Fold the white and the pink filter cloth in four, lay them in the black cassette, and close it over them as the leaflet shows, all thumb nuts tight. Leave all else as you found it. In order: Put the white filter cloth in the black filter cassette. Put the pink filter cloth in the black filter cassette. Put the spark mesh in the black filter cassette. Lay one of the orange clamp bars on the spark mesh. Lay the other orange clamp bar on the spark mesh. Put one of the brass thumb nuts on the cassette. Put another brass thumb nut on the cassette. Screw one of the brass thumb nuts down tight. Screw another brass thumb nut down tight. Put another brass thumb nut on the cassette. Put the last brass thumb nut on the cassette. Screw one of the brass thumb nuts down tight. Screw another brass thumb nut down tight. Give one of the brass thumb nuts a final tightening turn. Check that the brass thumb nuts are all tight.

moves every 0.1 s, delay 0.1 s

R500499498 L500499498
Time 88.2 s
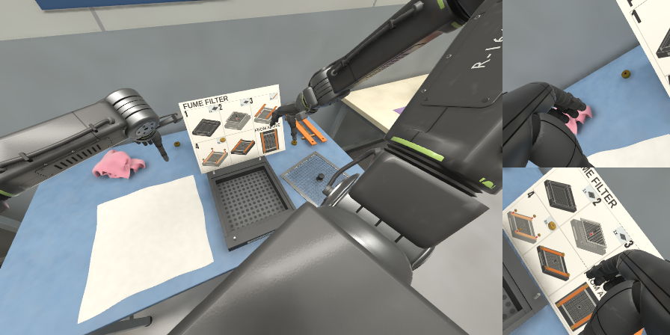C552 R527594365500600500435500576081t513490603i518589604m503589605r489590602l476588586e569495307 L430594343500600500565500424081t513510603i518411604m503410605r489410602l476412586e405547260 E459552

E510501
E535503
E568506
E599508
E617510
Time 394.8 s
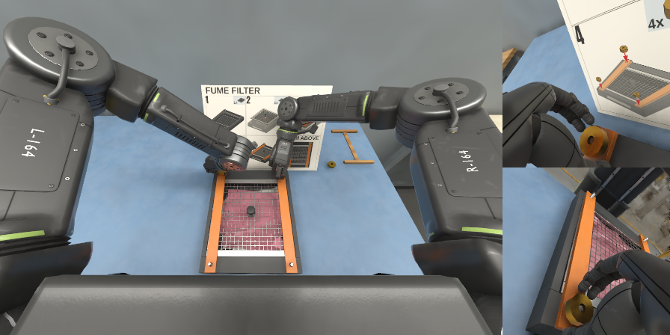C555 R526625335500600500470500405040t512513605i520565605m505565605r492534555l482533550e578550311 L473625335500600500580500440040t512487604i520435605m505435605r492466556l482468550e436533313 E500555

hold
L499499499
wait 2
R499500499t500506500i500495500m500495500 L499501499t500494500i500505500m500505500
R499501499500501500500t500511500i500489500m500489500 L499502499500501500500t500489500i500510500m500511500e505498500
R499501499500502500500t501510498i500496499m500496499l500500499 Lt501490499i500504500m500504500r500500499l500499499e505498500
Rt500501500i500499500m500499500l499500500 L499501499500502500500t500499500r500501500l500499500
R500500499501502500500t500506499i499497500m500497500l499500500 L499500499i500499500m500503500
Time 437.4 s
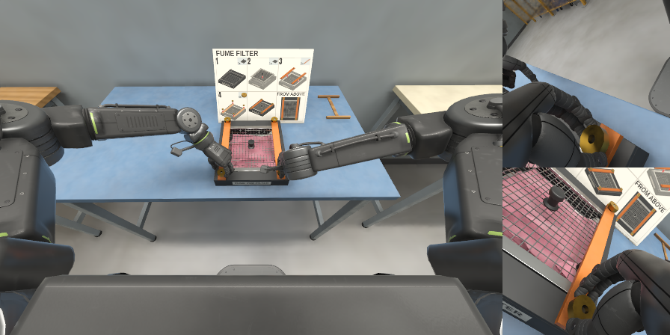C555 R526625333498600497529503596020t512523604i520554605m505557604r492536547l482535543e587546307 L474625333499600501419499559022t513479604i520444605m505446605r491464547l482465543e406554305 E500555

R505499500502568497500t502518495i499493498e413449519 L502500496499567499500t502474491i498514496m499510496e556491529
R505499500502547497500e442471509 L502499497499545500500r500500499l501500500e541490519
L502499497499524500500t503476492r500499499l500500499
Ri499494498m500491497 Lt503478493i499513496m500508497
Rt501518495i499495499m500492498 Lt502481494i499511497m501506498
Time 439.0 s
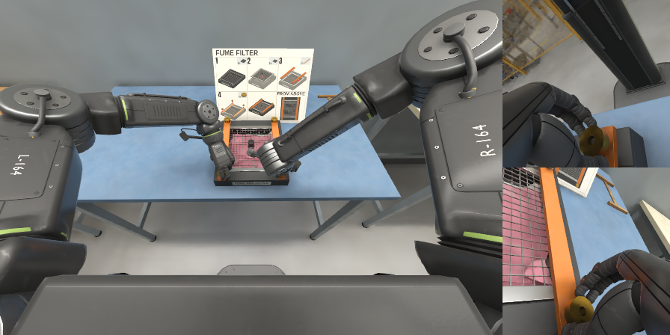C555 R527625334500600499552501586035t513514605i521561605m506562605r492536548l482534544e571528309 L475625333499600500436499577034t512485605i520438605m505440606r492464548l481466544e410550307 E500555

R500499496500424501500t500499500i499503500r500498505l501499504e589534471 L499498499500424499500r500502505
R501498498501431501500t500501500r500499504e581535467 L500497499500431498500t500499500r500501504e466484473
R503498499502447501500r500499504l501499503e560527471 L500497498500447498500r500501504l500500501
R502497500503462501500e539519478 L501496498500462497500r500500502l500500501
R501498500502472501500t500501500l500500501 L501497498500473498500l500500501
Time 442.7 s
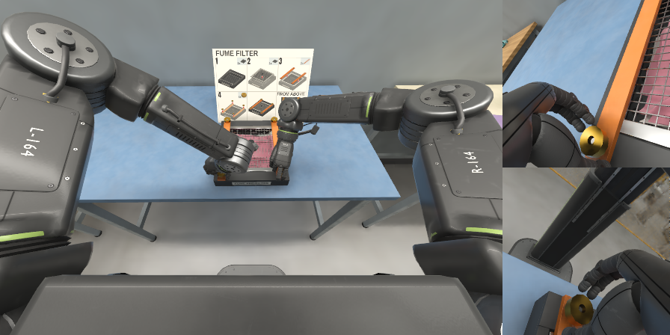C555 R526625333500600500470500405040t513513604i520565605m506565605r492534556l482533550e579550311 L474625333500600500581500441040t513487605i520435605m505434605r492466555l482467550e437532313 E500555

L499500499t500499500m500501500
R500500498t500506500i500494500m500495500 L499501499500501500500t500493500i500506500m500507500e503499500
R500501498500501500500t500511500i500489500m500490500 L499502499t500492500i500508500m500508500e505495499
Rt500510499i500496500m500496500r500500499 L499501499500502500500t501489498i499505499m500505498
R500501499500502500500t500499500r499500500 Lt500499500i500501500m500502500
Rt500506499i500496499m500497499 L500499499500502500500t500500499i500502500m500502500
R499500499500506500500t502522493i499487497m499488496r500500498l500501499 L500499499500506500500t501484496i499508499m500508498r500500499l500500499
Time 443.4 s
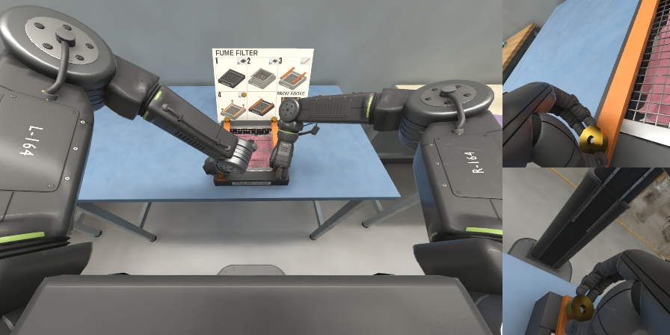C555 R526625333500600500469500405027t513520604i520559605m506560605r492534555l482533550e580550311 L473625333500600500580500440026t513480604i520441605m505441604r492466555l482467550e438530312 E500555

R499500499500524500500t504534485i498481494m499483493l501500498e514497494 L499500499500524500500t503469488i498516496m500515494r500500497l500500498
R500500499500546500500m499484493l501500498 L499500499500546500500t505462481i498520493m500519491l501500498
R500499499500563500500t504533485i497483494m499483493r500500498l501500498 L499500499500563500500t504463481l501499498e457496490
R499499499500572500500t503533484i497482494m499482493r500500498l500500498e551498472 L500500498500572499500t504462480i498519492m499519491r500500498l501499498e430511484
R499499499500575500500t504535482i498481493m500481492r500500498l500500498 L500500498500575499500t504463482i497518494m497518492r500500498e414527477
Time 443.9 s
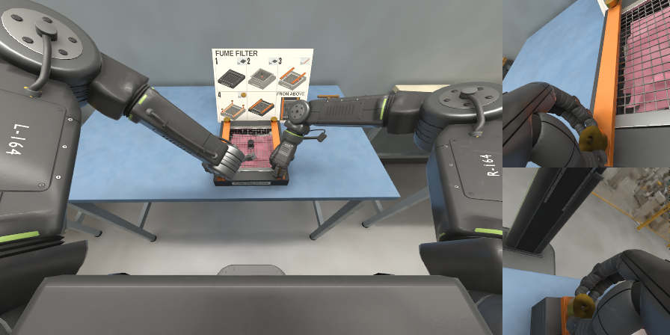C555 R526625333501600501429501430020t513524604i519556605m504557604r492534553l483533547e591549305 L473625333500600500543500410021t514477604i521444605m507444604r492466552l482467547e427529310 E500555

R499499500500574501500t503534483i498482493r500500498l500500498e541490470 L500500498500574499500t503468486i497515495m497516494r500500498l500500498e413535470
R499499500500561502500t502531485i498483494m501483493r500500498 L499499498502561500500t503473489i497512496m497514495r500500498l500500498e428531470
R500499500500545503500t501528488i497485495m499485495r500500498l500500498 L498499499502546499500t502479492i498510497m500511496r500500498e451523475
R500499500500533502500t500525490i498487496m499487496r500500498l500501498 L499500499502533499500t501484495i498508498m500509497r500500498l500500498e469516482
R500499500500527501500t500522492i498489497m499489496r500501498 L499500500501527499500t500486496i499508498m501508497r500499498e478510486
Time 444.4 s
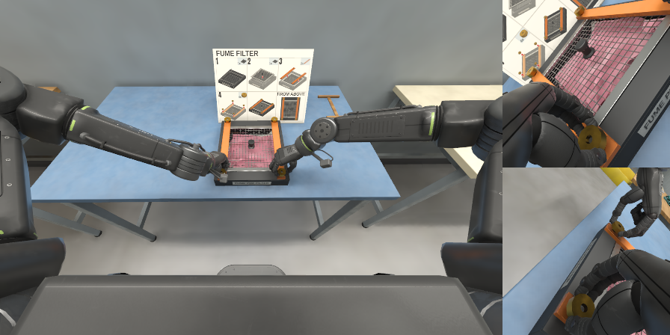C555 R527625333501600500400501502020t514524604i520555605m506557604r492533550l482533545e601544298 L474625333499600499466499406021t514476604i520443605m504443605r492466550l482466545e405538302 E500555

R500500500501524500500t499519493i498490497m500490496 L499500499500525499500t499486496m500509497l500499499e485507489
R501500500501523500500t498517495i498491498m500491497l500501499e479464505 L499500499500524500500t500484495i499509498m500510497e488503492
R501500500500523500500t498516495i498492498r500501499e485475503 L500500499500523500500t500479493i498511497m500512496r499499499e493500495
R500500499500522500500t499520493i498490497m500490496 L500500499500523500500t501477492i498513496m500513495e498496497
R500500499500522500500t499521492i498489496m500489496 L500500499500522500500t501476491i498514496m500515494r500499499e501492499
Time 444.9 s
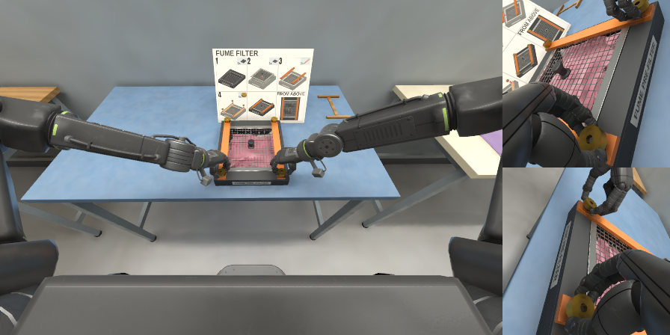C555 R527625333501600500407501536021t514523604i520556605m505557605r492534548l482535543e597532298 L474625333500600500435500424021t514476604i520443605m504443605r492465548l482465543e398540298 E500555

R501500500501522500500r499501499 L500500499500522500500t500477491e505488501
R501499501501523500500t501524491i499488496m499487495 L500500499500522500500m500514494e511482504
R501499501501523500500t503527489i498487496m499486494 L500500498500522500500t500478492i498512496m500513495e520475508
R501499501501523500500t503528489m499485494r500501500 L499500499500522500500e520477508
R502499501501523500500t503527489 L499500500500522500500t500480493i498511497m501513495
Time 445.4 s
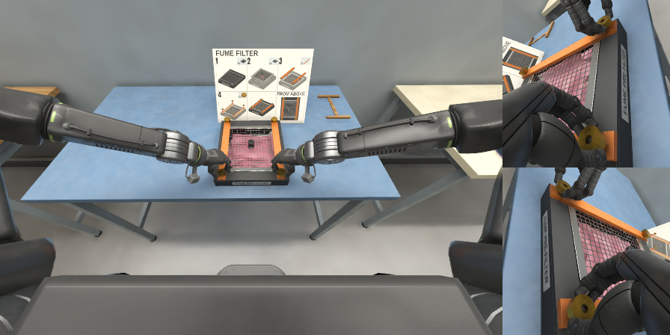C555 R526625333500600499423501564020t512523604i520555605m505557605r491536547l482535543e605544295 L474625333500600500414500450020t513476604i521444605m504443605r492464547l482465543e402533298 E500555

R502499500501524500500 L500500500500522500500t501481493e495511500
R501500500501524500500t501526490m500486495 L501500500500523500500m501513495
R501500501501525500500t500524491 L500500499500524499500t499481493m500512495
R501499501500525500500i498487496m500486495 L500500498499525499500i498511497
R501499500500525500500t500523491i498488496m500488495 L500500498499525499500
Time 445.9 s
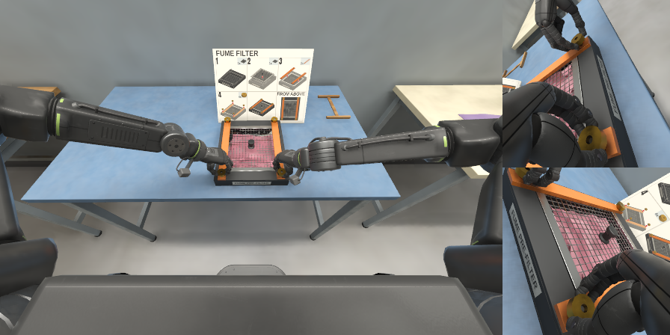C555 R526625333500600500447500585021t513523604i520556605m505557605r491536547l482535543e606551295 L474625333499600500402499478021t514477604i521444605m505443605r492464547l482465543e398542298 E500555

R502500500500532500500t500521493i499489497m499489496 L500500499499532500500e500530504
R501500500500546499500t499519493i499490497m499490496e474507523 L500500499500546500500
R501500499500560499500t499519494e452493535 L500500499500561500500
R500501499499569499500t499518494i498491497e426462544 L500500498499571499500
R501500499500574499500t499519494e408440541 L500500498499575499500
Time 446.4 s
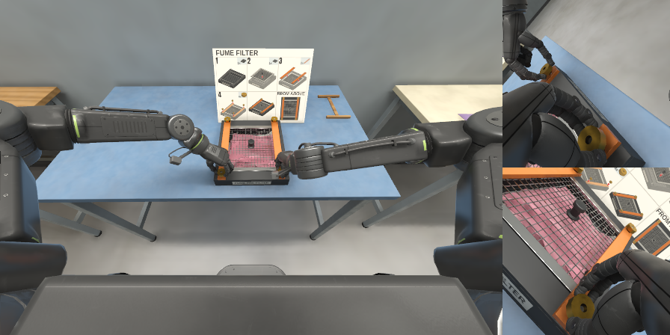C555 R526625333499600499492501600021t513523604i521556605m505558605r491536547l482535543e599553301 L473625333499600501403498524021t513476604i521444605m505443605r492464547l482465543e399550300 E500555

R503500499501576498500t501521493i498490497m500488496e400436531 L501500498499576499500e556503532
R503499499502567497500t503524491i498488496m500486495e414451518 L501499498499566500500t501479493e555491529
R503498499502546497500t503526489i497487495m500485494 L501499498499545500500
Ri497487496m499485495 L501499499499524501500
Rm499486495 L501499498
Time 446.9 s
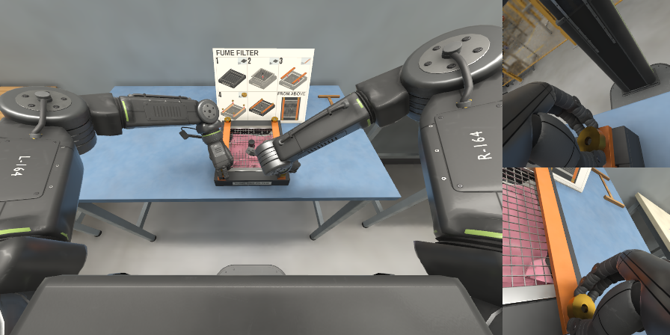C555 R527625333499600500574501568020t512523604i521555605m506557604r491536547l482535543e568534312 L474625333501600501460500592021t512477604i520445605m505443605r492464547l482465543e417551310 E500555

R502499498
Rt502525490i498488496m500487495
Rt501524491i498489496m500488495
Rt500514496i499494498m500493498 Lt501488497i499505499m500506499
Rt500501500i500499500m499499500e497494499 L501499498500499500500t500499500i500501500m500501500
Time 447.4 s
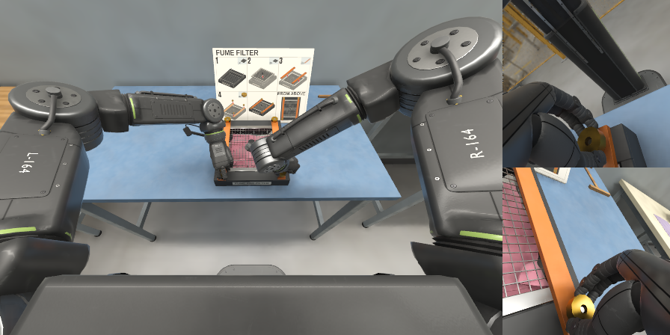C555 R526625333500600500579500561021t513522604i520555605m506557605r491536547l482535543e565533312 L474625332500600500468500595021t512477604i520445605m505443605r492464547l482465543e419551311 E500555

R502499498499498500500t500499500i500501500m499501500 Lt500501500i500499500m500499500
Rt500499500i500502500m500502500 L500500498500498500500t500501500i500498500m500498500
R501500498500487500500t499499500i499502500m500502500 L500500499500488500500t500501500i500497500m500498500e495498498
R501500499500466500500t499499500i499502500m500503500e512490495 L501499499500467500500t500502500i500497500m500497500
R501499499500446501500t499493500i499508500m500507500r500500501l500500501 L501499499500446501500t500507500i500492500m500493500r500501502l500501502
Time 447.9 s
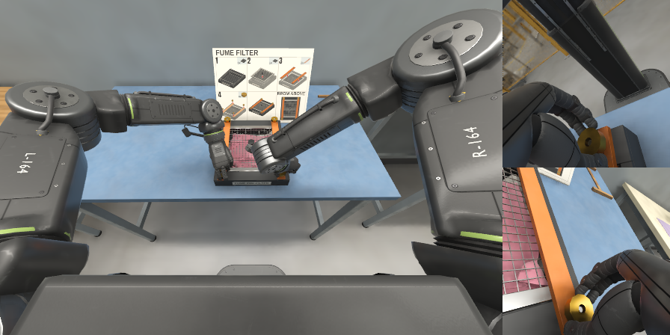C555 R527625333500600500575500566027t513519604i520558605m505559605r491536547l482535543e564531311 L474625332500600500462500592027t512481605i520442605m505441605r492464547l482465543e418551311 E500555

R500499498499432501500t499493500m500506500r500498505l500498504e554500486 L500499498500432500500m500494500r500502505l500501503e452500472
R499498496499426501500t499494499r500499504l500499503e577518479 L500498499500426500500r500500504l500501502
R499499496500423501500t500498500r500498505l501499505e589533471 L500497499500424499500r500501503l501501504e454492468
R501498498502430501500t500501500r500499504e582534467 L501497499500431498500
R503498499503446501500r500499504l501499503e559527471 L502497498500447498500r500500502l500501503e480482483
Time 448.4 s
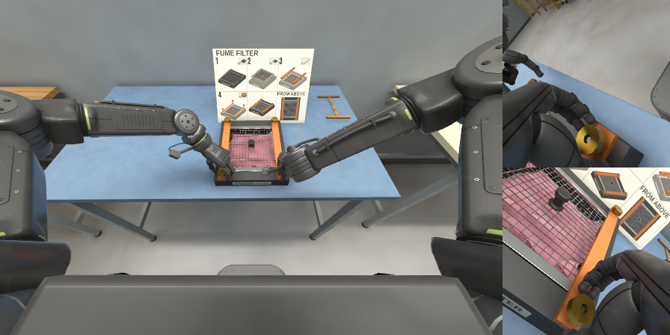C555 R526625333500600497494503600041t512512604i519565605m505565605r492534552l482533547e584532306 L473625333498600500404498527040t512487604i520435605m505435605r492466552l482467547e403548302 E500555

R502497500503462501500r500500502e540518478 L502497498500462497500r500500502
R501498500502472501500r500500501l500500501e524512485 L501498499500473498500l500500501
R500499500501477501500l500500501e516508489 L500499499501477499500t500499500r500500502l500500501
R500499500500479501500e512504491 L500499499501479500500
R501499499500479501500e508502493 L500499498500479500500e520465505
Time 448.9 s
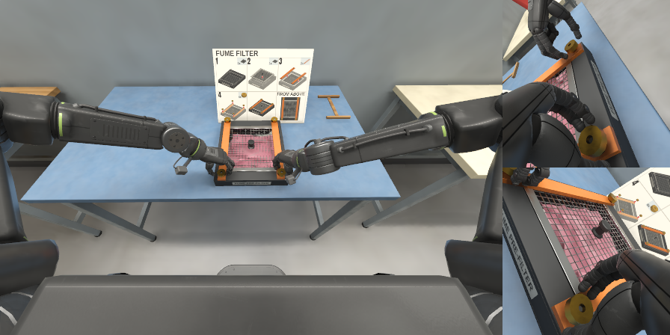C555 R527625333501600500447500585040t512513604i519565605m505565605r492534555l482533550e600540298 L474625333500600500402500478040t512487604i520435605m505434605r492466554l482467550e399540298 E500555

R501499499500479500500e505499495 L500498497500480500500e512479502
R500499499500479500500e501496498 L500499497499480500500
R499499499500479500500e498492500 L501499497500479499500
R498499499500478501500 L501499499500478499500
R499499499500478501500 L499499501501476499500
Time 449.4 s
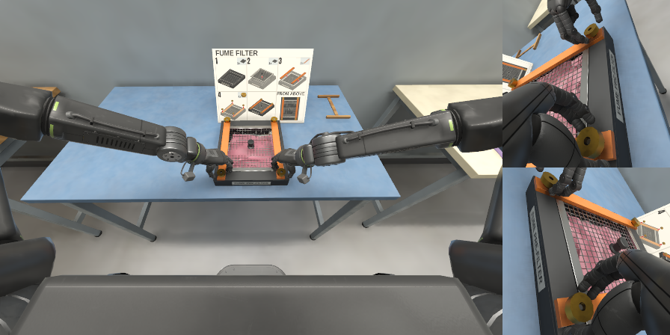C555 R526625333501600500425501566040t512513604i519565605m505565605r492534555l482533550e602539296 L474625332499600499412499452040t512487605i520435605m505434605r492466555l482468550e400534298 E500555

R500499499500478500500e477472509 L499498502501476500500
R502499500500478500500e482479507 L499499501501477500500
R501499501501476500500e497504503 L500499500501475500500
R499500501501470500500 L500499499501469500500
R499500500501463500500 L500499500501462500500
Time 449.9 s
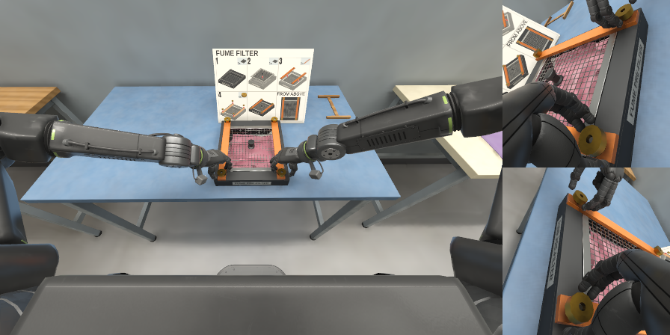C555 R527625334502600500407501537040t512513604i519565605m505565605r492534555l482533550e599534297 L474625332500600499435499424040t512487605i520435605m505434605r492466555l482468550e394548295 E500555

R500499498500456501500 L501499500501456500500
R501498497499445502500 L501499500501446500500e524516522
R501498497499436502500 L501499499501437500500e541506533
R499498498499428502500 L502500498500430500500e569472544
R499498498499425502500e456517531 L501499499501426501500e592442545
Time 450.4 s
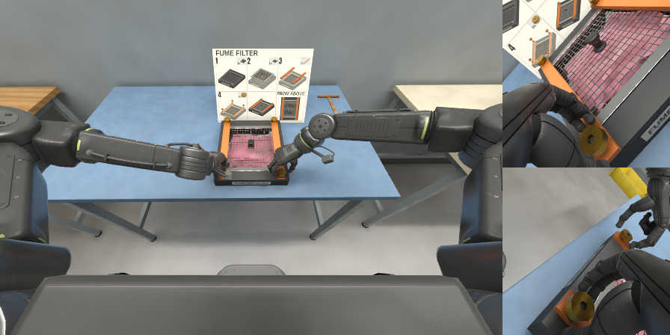C555 R527625334502600501406502465040t512513604i519565605m505565605r492534555l482533550e599553300 L474625332501600498503498400040t512487605i520435605m505434605r492466555l482468550e404552303 E500555

R498499498499423502500e445502534 L499498500501424502500e604432536
R499498498499426501500e438487533 L497496501502425504500e597441522
R499498499499444500500 L496495500502443503500e571462510
R499497499500466499500 L497496499502465503500
hold
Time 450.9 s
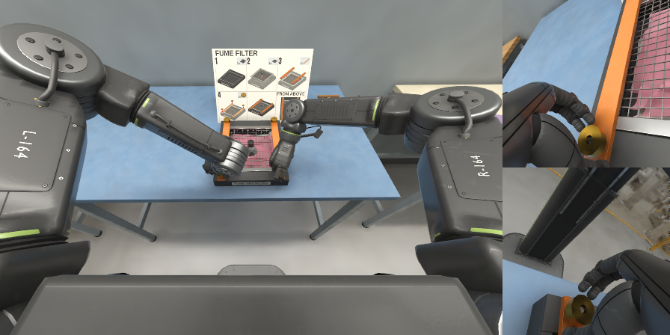C555 R526625333499600499466499406040t512513604i519565605m505565605r492534555l482533550e581551310 L473625332501600500577499437040t512487605i520435605m505434605r492466555l482468550e434533312 E500555

R500499499
hold
hold
R500501500500501500500t500502500i500498500m500498500 L500500499500501500500t500498500i499502500m500502500e503497499
Rt500508500i500492500m500493500e497499501 L500501499t500492500i499508500m500508500e505496499
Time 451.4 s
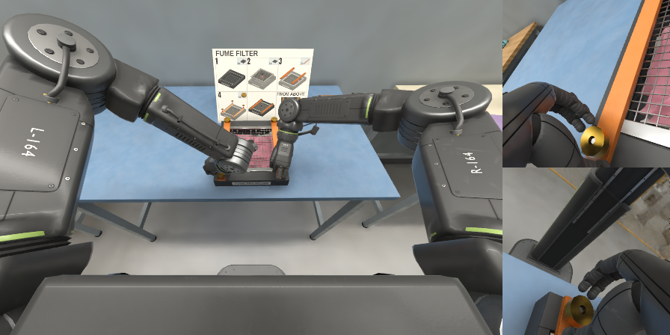C555 R527625333500600500471500404040t512513604i519565605m505565605r492534555l482533550e579551311 L473625332500600500581500441040t512487605i520435605m505434605r492466555l482468550e437532313 E500555

R500501499500502500500t500503500i500497500m500497500 L500501499500502500500t501496500i500502500m500502500e504496499
Rt501512498i500495499m500495499r500500499l500500499 L500501499500502500500t502483496i499508498m500508498r500500499l501499499e502498500
R500501498500502500500t500501500i500498500m500498500r500500501l500501500 L500500499500502500500t500497500i500504500m500503500r500500501l501500500e501499500
R500500499500506500500t500503500i500496500m500496500l500501500 L499500499500506500500t500502500m500504500
R499500499500524500500t500497501m500501501r500500501l500500501 L499500500500524500500t500498500i500500501m500500501
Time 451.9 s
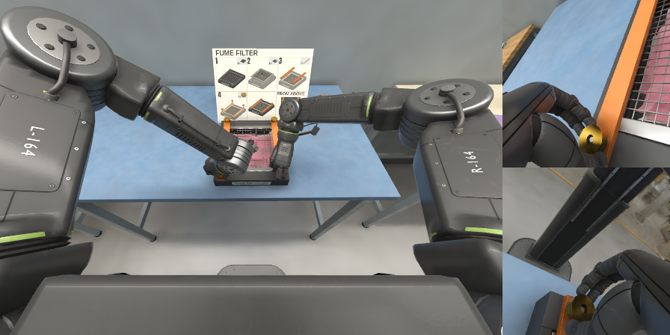C555 R527625333500600500468500405026t513520604i520559605m505560605r492534555l482533550e579550311 L474625332500600500579500439025t513480604i520442605m505442605r492466555l483467550e438530312 E500555

R500500499501546499500t500503500i500499500m500499500 L499500500500546500500t502480494i499507498m500507497r500500498l500500499e480488493
R500500499500563499500t502519495i499492498m500492497r500500498l500500498e547502476 L500500498500563500500t504466486i498515495m500514494l500500498e458495490
R501499499500572500500t504532487i498485495m500485494 L500499497500572500500t505461481i498518493m499517492e431510484
R500499499500575501500t505537481i498481493m499481491r500500497l501500498 L500499498500575499500t504463481r500500498l501500498e413527477
R499498500500574501500t505535482l501500498e540487470 L499499498500573499500t504462481i498520493m500519492r500500498l501500498e412534470
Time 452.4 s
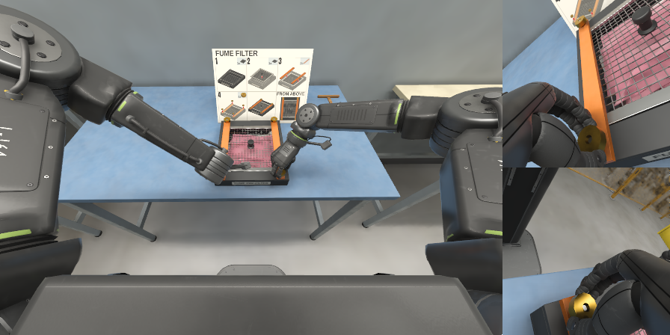C555 R527626333502600500416502445020t513525604i520556605m505558605r492534554l482533548e591550305 L473626333500600499524499403021t513477604i519443605m504444604r492466554l482467548e427529310 E500555

R499498500500561502500t504535481i497479492m499479490r500500498 L499498499501560499500t504465483m501518493r500500498e429530470
R499498500501546503500t503534483i497480493m500480492r500500498l500500498 L499498499502546499500t504467484i498519493m501517493r500500498l500500498e451522475
R499498500501533502500t501532484i497481493m501482493r500500498l500500498 L500499499502534499500t503473488i498515495m499514494r499500498l500500498e467515481
R500498501501527501500t499528487i499485495m501485494r500500498 L500499499501527499500t502478492i499512496m500511495r499500498e478509486
R500498501500525501500t498524490i498488496m501488495r500500498l500500498 L500499499500525499500t501482494i499510497m499509496r500500498l500500498e485506489
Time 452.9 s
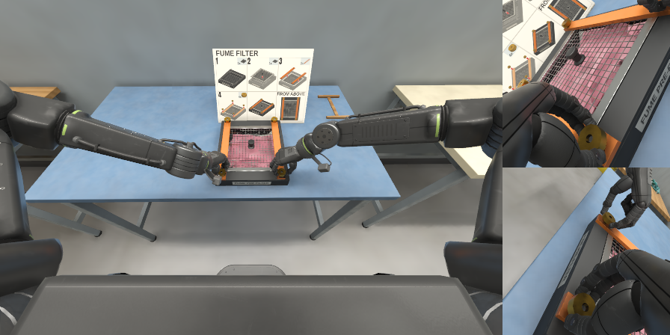C555 R527626333501600500402501517019t516524604i520556605m505557605r492533551l482533546e601541297 L474625333500600500451500413021t513476604i519442605m505443605r492466550l483467545e400540300 E500555

R501499501501525500500t497519493i499490497m500490496r500500498e480464505 L500499499500524500500t501486496i500508498m500507498r500499498e490502492
R501499500500524500500t496516495i498492498m500492498r500501498l500501498e485475503 L500499499500523500500i499510498m500509497l500499499e493499495
R500499499500522501500t496514496i499493499m500493498 L501499499500523500500r500499499e497495497
R500499499500521501500t496513496i499492498r500501499 L501500499500522500500t502479493i498514496m500513495r500499499
R501499500501522501500t497515495i499492498m500492497r500501499l500501499 L501500498499522500500t502476491i498515495m500514494l500499499e507486502
